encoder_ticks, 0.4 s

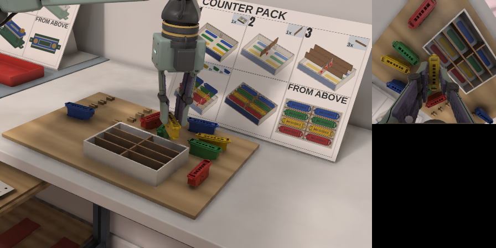R joints -30 103 78 99 -105 -99 66, 689 -182 914, 0 0 -100, -68 74 0, 19. Torso joints 582. Camera 44 -477 1236, 83 34 -43, 42 -90 10
1709,3225,2935,3173,852,917,2797,19,582

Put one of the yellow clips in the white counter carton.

1673,3264,2946,3268,803,966,2322,0,582
